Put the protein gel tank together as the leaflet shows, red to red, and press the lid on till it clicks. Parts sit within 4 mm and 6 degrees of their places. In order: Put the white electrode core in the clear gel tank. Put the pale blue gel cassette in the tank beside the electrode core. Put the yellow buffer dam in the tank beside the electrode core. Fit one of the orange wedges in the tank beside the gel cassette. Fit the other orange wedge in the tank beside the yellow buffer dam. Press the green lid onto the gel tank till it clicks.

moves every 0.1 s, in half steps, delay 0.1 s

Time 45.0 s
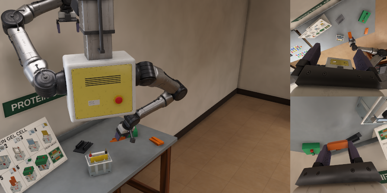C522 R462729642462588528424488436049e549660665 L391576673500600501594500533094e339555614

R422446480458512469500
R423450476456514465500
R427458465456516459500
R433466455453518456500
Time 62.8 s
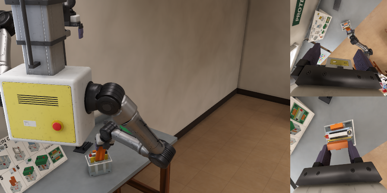C522 R441724602469584545592514537049e521688533 L404576633500600500599500485094e331555606

R490516496506500484500
R488520495506500484500
R490532496505500488500
R493544499504500493500
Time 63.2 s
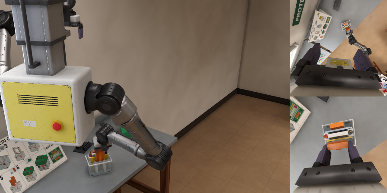C522 R439727601477585547593503538049e517691533 L404576633500600500599500485094e331555606

R496550499
R498548499
R500540500
R500532500
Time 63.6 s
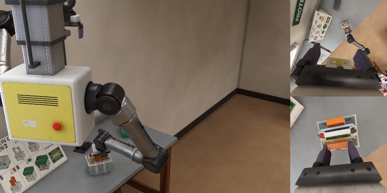C522 R438737601480585549593500538049e513694531 L404576633500600500599500485094e331555606

R499524502
R500514500
R500506500
hold
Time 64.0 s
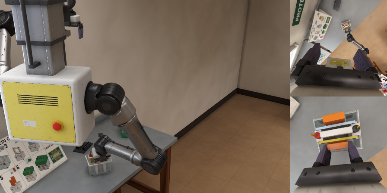C522 R438743601480585549593500538049e512695530 L404576633500600500599500485094e331555606

hold
R500500500500500500515
hold
hold
hold
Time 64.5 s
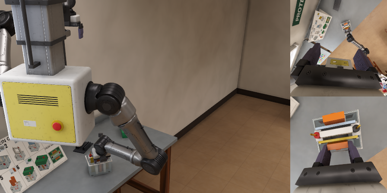C522 R438743601480585549593500538054e512695530 L404576633500600500599500485094e331555606

hold
hold
R501488498
R501466496e512492508
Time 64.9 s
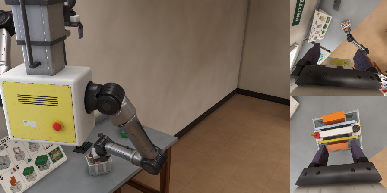C522 R438743601480585549593500538064e512695530 L404576633500600500599500485094e331555606

R504442493494500498500
R506424487482500493500
R504416483471500488530
R506414478462500483500
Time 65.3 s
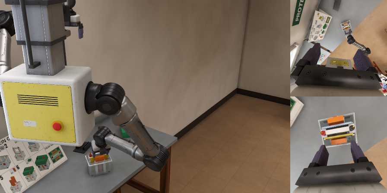C522 R439729599483590541593500538064e514692534 L404576633500600500599500485094e331555606

R506424478461500484500
R506444484468500488500
R504466490479500490500
R501486496491500495500
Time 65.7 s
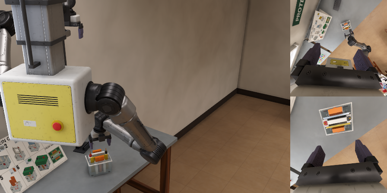C522 R440714595494598517593499538094e510691547 L404576633500600500599500485094e331555606

hold
hold
hold
hold
hold
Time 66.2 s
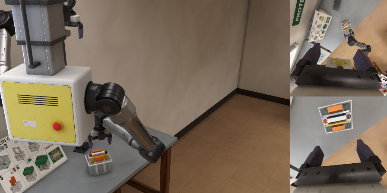C522 R440714595494599516593499538094e510691547 L404576633500600500599500485094e331555606

R499502502
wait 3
B501499501
B506497508
B515492521
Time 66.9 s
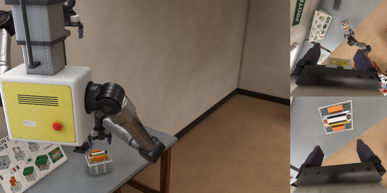C522 R440714595494599516592499538094e510691547 L404576633500600500599500485094e331555606

B526486536
B535480549
B542474559
B546469566
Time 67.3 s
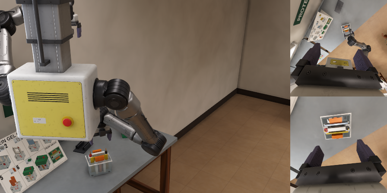C522 R439714607493599515588499547094e513691567 L400576641500600501600500495094e330555607

B547465571
B545462571
R500500500 B541462568
B536464562
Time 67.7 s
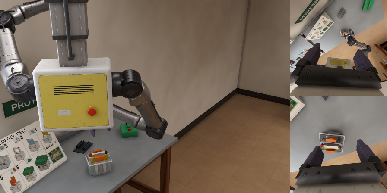C522 R436714631490599513577499564094e517691606 L391576656500600501599500516094e330555607

B528468553
B520474541
B513483527
B506492513
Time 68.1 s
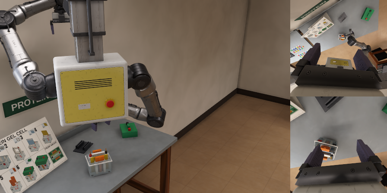C522 R434714646488599511565499576094e518691636 L385576664500600501595500532094e332555606

hold
hold
hold
hold
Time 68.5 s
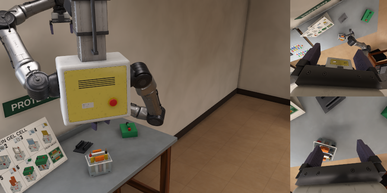C522 R433714648487599511563499578094e518691640 L384576664500600500594500534094e333555605

hold
hold
hold
R512500523498506499460
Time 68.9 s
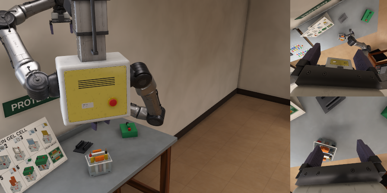C522 R433714648487599511563499578094e518691640 L384576664500600501594500534094e333555605

R525500548496512499460
R538500573496518499460
R544502589494522498500
R549504596494524498464
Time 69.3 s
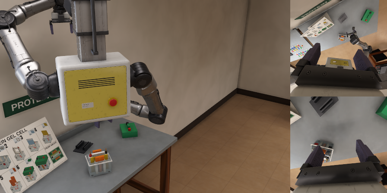C522 R438714657489599510569501572086e522689641 L384576664500600501594500534094e333555605

R548506597494524498500
R548510594494524498500
R548512594494524498500
R548516594495524496500
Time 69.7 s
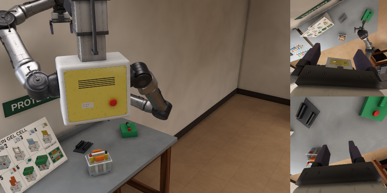C522 R450716681493600506583503556050e528682646 L384576664500600501594500534094e333555605

R548520594495524496500
R548526592495524496500
R548530592497524495500
R546534590498522496500
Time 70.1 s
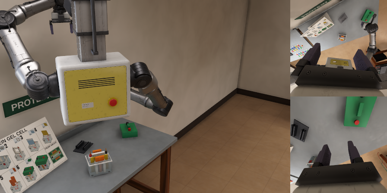C522 R460720699496600503591503542050e527680650 L384576664500600501594500534094e333555605

R543536588497522497500
R537544577497520497500
R530552560498514496500
R516550533500508497500
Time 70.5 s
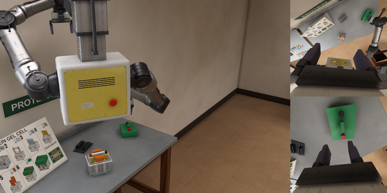C522 R469728718499600500596501526050e522678655 L384576664500600501594500534094e333555605

R505538512
R499522502
R498508499
hold
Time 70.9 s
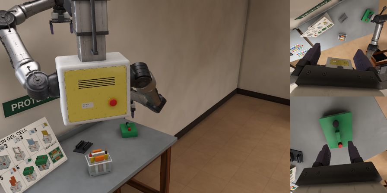C522 R472737723500600500597500523050e518678656 L384576664500600501594500534094e333555605

hold
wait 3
R501500498
hold
hold
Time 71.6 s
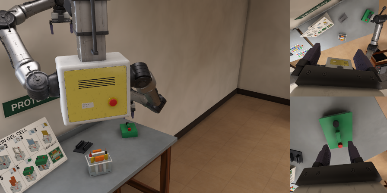C522 R472737722500600500597500523050e518678656 L384576664500600501594500534094e333555605

hold
R499518502500500500487
R497538500
R497552497
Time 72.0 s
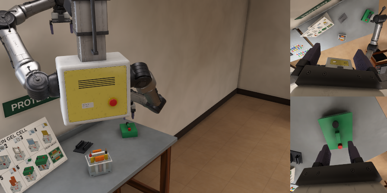C522 R472740723500600500597500523050e517678656 L384576664500600501594500534094e333555605

R498558499500502500500
R502552501
R499544502
R499534502
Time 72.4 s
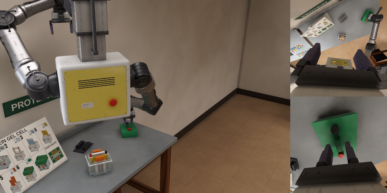C522 R471751722500600500598500522037e512681655 L384576664500600501594500534094e333555605

R498526499500500500463
R500516500
hold
hold
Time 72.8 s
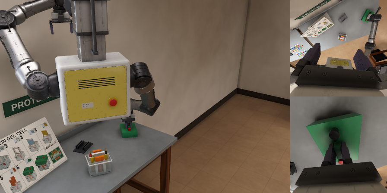C522 R471756722500600500598500522016e508682655 L384576664500600501594500534094e333555605

R500500500
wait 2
R500476500
R500450497500496500500
R499434486500480500500
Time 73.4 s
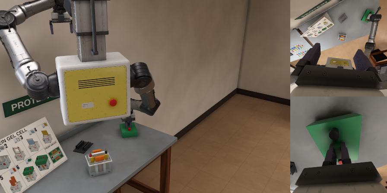C522 R471754722500600500598500522016e509682655 L384576664500600501594500534094e333555605

R495432469500462500500e556486496
R491446452500446500500
R490464444498436499500
R489474440498432499500
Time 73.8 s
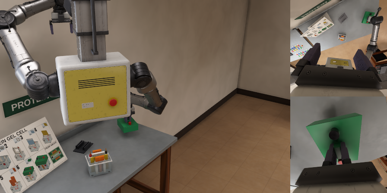C522 R470741716500600501589500547016e521679654 L384576664500600501594500534094e333555605

R487474441499432502500
R489474443499432502500
R489474443500432500500
R489474443500432500500
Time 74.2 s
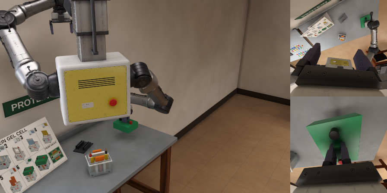C522 R467734702500600500548500587016e532676651 L384576664500600501594500534094e333555605

R489476443498432499500
R489476445498432499500
R486474446500432500500
R488476447500432500500
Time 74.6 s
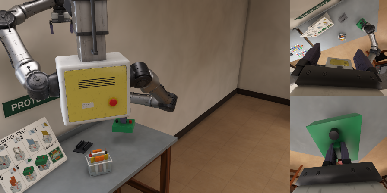C522 R465729689500600500499500600016e537673651 L384576664500600501594500534094e333555605

R488478447500432500500
R486480448499434502500
R485480450497434500500
R485482453498434499500
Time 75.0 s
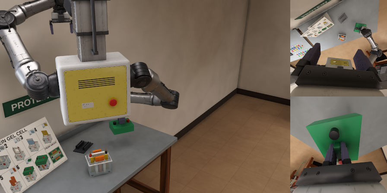C522 R462725679500600500455500589016e539670652 L384576664500600501594500534094e333555605

R483482453500432500500
R481484455500432500500
R481486457500434500500
R480488459500434500500
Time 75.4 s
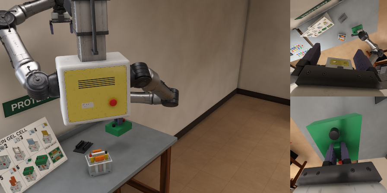C522 R459721668500600500417500555016e539668654 L384576664500600501594500534094e333555605

R480488462500432500500
R479488463500432500500
R479490463500434500500
R478492465500434500500
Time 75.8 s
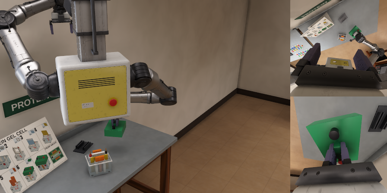C522 R454718659500600500400500500016e534667658 L384576664500600501594500534094e333555605

R476494466499432502500
R477496469499432502500
R477496469500434500500
R475498471500434500500
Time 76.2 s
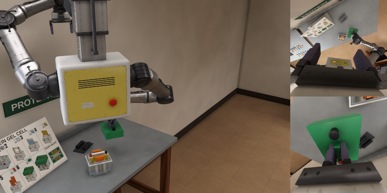C522 R449717652500600500410500456016e530666661 L384576664500600501594500534094e333555605

R474498472500432500500
R474498472500432500500
R473498474500434500500
R474500475500434500500
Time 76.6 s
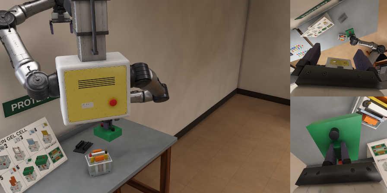C522 R443717645500600500449500414016e521665666 L384576664500600501594500534094e333555605

R475500473500434500500
R474498472500432500500
R474498472500434500500
R474500475500438500500
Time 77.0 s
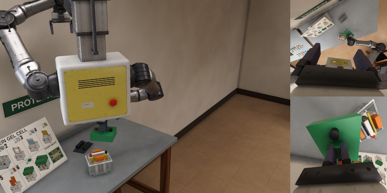C522 R438717640500600500491500400016e514664669 L384576664500600501594500534094e333555605

R479500479500444500500
R485498484500456500500e466484515
R489498488500472500500e470476519
R494498495500486500500e481480513
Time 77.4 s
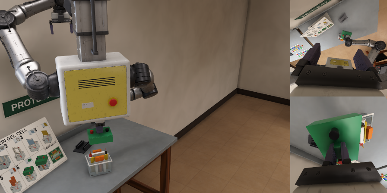C522 R433717635500600500532500405016e505661673 L384576664500600501594500534094e333555605

Re493492505
hold
hold
R500500479
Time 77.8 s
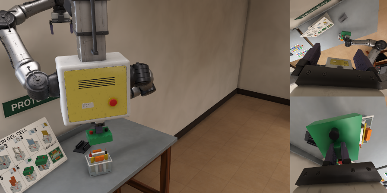C522 R432717634500600500538500408016e502659675 L384576664500600501594500534094e333555605

R502500454
R504502432
R504504422498502499500
R504508419
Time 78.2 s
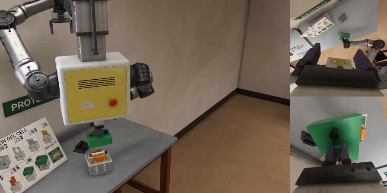C522 R433717623500600500538500408016e497665671 L384576664500600501594500534094e333555605

R505516427
R504532456
R503544484e506526478
R501546498
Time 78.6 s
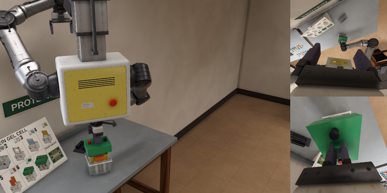C522 R434721611500600500538500407016e493671667 L384576664500600500594500534094e333555605

R500540500
R500532500
R500524500
R500520500
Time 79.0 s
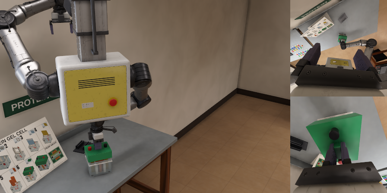C522 R434731611500600500538499407016e495674664 L384576664500600501594500534094e333555605

R500516500
R500510500
hold
hold
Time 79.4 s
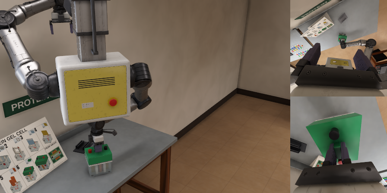C522 R434734611500600500537500407016e495675663 L384576664500600501594500534094e333555605

hold
R500506500
R500512500
R498516499
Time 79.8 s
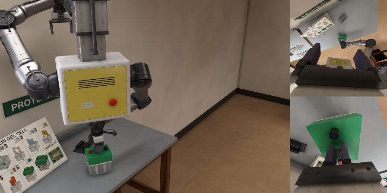C522 R434735611500600500537500407016e495675663 L384576664500600501594500534094e333555605

R498522499
R498528499
R500532497
hold
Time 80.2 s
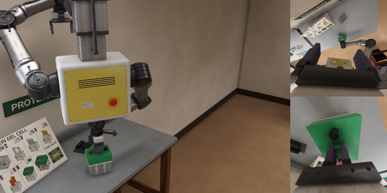C522 R434735611500600500538500407016e495675663 L384576664500600501594500534094e333555606

hold
R500524497
R500514497
R500502497
R500492497
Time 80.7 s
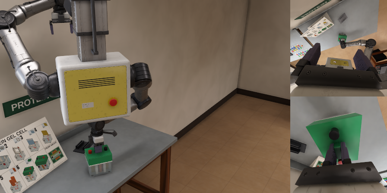C522 R434735611500600500538500407016e495675663 L384576664500600501594500534094e333555605

R500490497
hold
hold
hold
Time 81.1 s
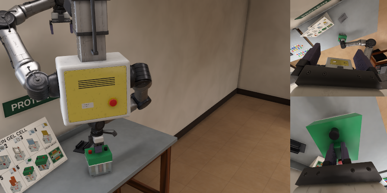C522 R434735610501600500537499407016e495675663 L384575664500600501594500534094e333555605

hold
R499498502
R499502502500500500524
hold
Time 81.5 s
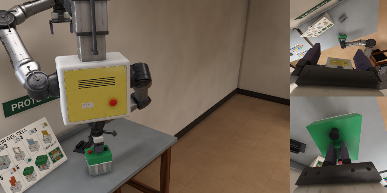C522 R434735611500600500537500407016e495675663 L384575664500600501594500534094e333555605

R500500500
hold
hold
hold
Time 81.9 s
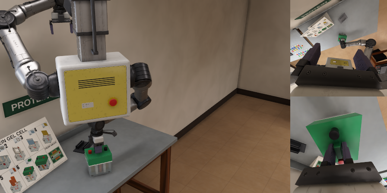C522 R434735611500600500537500407026e495675663 L384576664500600501594500534094e333555605

hold
hold
R500498500500500500540
R500482500500500500540
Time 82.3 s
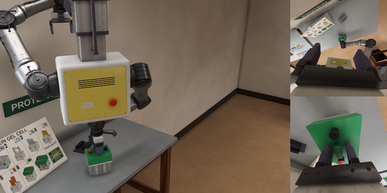C522 R434735611500600500538500407044e495675663 L384576664500600501594500534094e333555605

R500462500500500500540e502492507
R502446501500500500537e499488510
R502436501
R499426502
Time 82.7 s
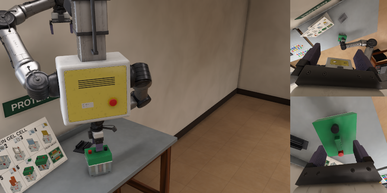C522 R434726611500600500538500407080e495673665 L384576664500600501594500534094e333555605

R497418500e467452535
R500422500e463448537
R502432501e475462523
R501450498e483476514
